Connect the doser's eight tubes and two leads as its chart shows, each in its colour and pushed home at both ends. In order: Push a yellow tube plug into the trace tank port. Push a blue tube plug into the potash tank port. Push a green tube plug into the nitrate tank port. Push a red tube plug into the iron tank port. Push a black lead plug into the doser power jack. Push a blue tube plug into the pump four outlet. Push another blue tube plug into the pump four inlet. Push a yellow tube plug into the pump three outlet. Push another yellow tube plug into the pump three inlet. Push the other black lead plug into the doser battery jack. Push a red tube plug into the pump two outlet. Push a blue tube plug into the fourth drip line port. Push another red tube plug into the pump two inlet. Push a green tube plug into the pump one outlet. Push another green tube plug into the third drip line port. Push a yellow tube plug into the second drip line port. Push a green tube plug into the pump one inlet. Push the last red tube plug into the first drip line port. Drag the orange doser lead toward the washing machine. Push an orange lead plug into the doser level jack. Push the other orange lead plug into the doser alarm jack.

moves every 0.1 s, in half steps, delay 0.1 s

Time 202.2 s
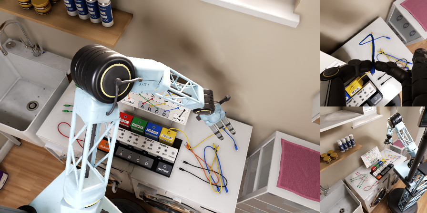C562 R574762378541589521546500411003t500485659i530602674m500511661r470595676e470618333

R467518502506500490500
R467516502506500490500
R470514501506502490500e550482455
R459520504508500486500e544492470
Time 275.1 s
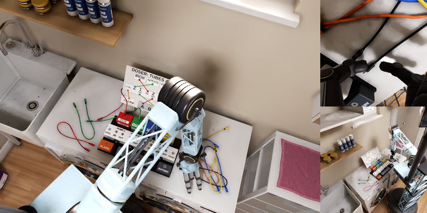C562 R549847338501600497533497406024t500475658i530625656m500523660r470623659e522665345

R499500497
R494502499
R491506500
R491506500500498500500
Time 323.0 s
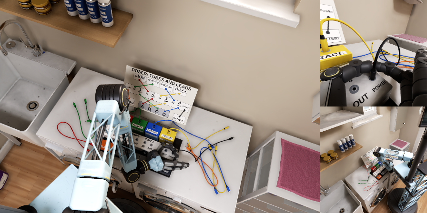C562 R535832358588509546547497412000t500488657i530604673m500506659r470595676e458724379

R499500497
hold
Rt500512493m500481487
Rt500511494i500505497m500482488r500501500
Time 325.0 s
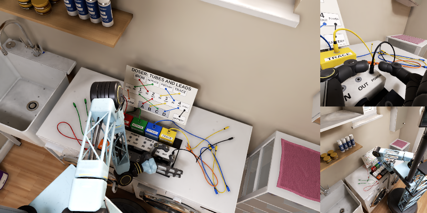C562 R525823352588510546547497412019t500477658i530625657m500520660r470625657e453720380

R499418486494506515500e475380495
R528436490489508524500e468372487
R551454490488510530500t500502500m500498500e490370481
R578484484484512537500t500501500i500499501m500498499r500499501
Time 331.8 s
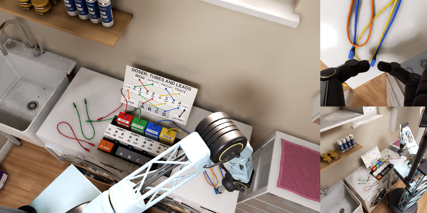C562 R604838316506600507585492552015t500480658i530624657m500518660r470625657e549665314

R503536502494532494500
R500542500497516498500
R500538500498504499500e505534512
hold
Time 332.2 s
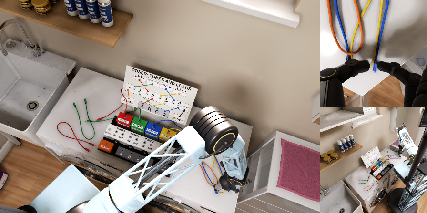C562 R605846315509600501593491534015t500480658i530624657m500518660r470625657e546673323

R499504502
hold
hold
R507504495498500499500
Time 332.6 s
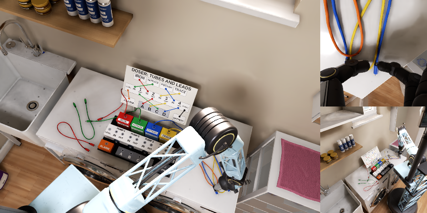C562 R605848316509600501593491535015t500480658i530624657m500518660r470625657e547676324

R513506489498502499500
R515506485497504498500
R515506485
R508508493
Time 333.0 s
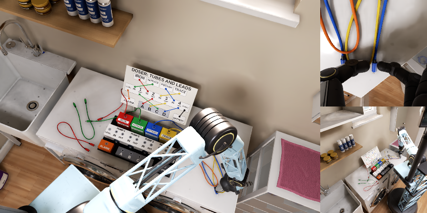C562 R607849313510599499594491534015t500480658i530624657m500518660r470625657e547678324

R506508497
R510506503
R515500506
R518500508
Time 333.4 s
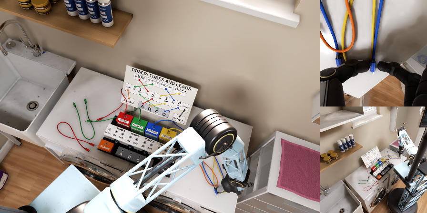C562 R609850313510599499594490534015t500480658i530624657m500518660r470625657e548680324

R519500506
R518500505
R511500504
R507500504
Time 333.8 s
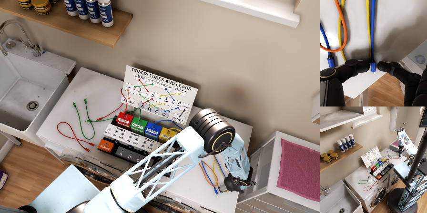C562 R613850315510599499594491534015t500480658i530624657m500518660r470625657e547682326

hold
hold
hold
R499494497t500498501m500502500
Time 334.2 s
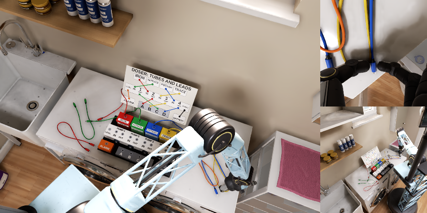C562 R614850315510599499594490534015t500480658i530624657m500518660r470625657e547683326

R502488497500498500500t500497501m500503500
R507486488500486500500t500497500
R515492476500474500500
R517500469500480500500e522494464
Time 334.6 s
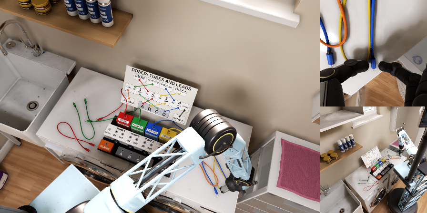C562 R614848313511599500591490540020t500477658i530624657m500521660r470625657e548681325

R517506470e518506476
R506510485e512510486
R503512495e508512493
R499510502e502508501
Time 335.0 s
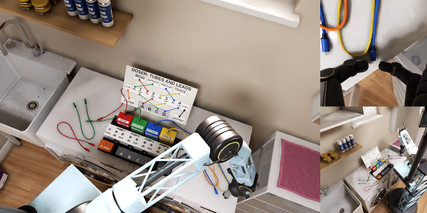C562 R617850309510599500589490545021t500477658i530624657m500521660r470625657e552681319

R495506509e497502505
R491502516e493502512
R489500519e492502514
R488500521e490498513
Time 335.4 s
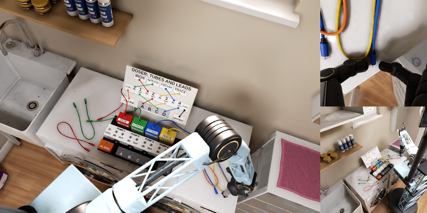C562 R616851311511599500589490545021t500477658i530624657m500521660r470625657e551682320

R488500521e490498515
R489500519e490498515
R491500516e490498513
R497500505e497502505
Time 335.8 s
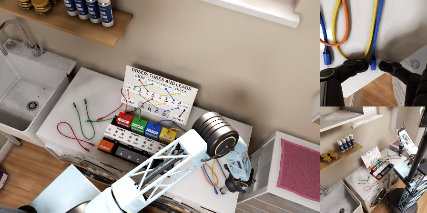C562 R614851315511599500589490545021t500477658i530624657m500521660r470625657e549682323

Re501500498
R502500497
hold
hold
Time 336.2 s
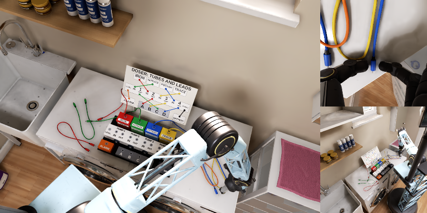C562 R614851315511599500589490545021t500477658i530624657m500521660r470625657e549682323

hold
R499500502500498500500t500501500m500499500
R496498507497498498500t500503499i500499500m500496498r500498501
R494498510496498495500t500506498i500496503m500492496r500494505
R493498512494498494500t500508497i500493506m500489495r500493506
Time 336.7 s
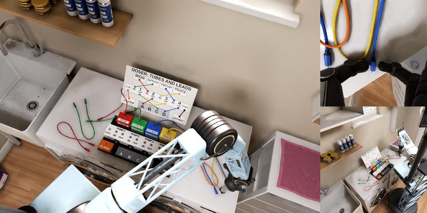C562 R613851316511599499588490546017t500478657i530622659m500519659r470623658e549682324

R498502503i500493506m500491496r500492506
R502506497t500498502i500508493m500503503r500505496
R504508493m500507504
R500498500t500496502i500507494m500507504
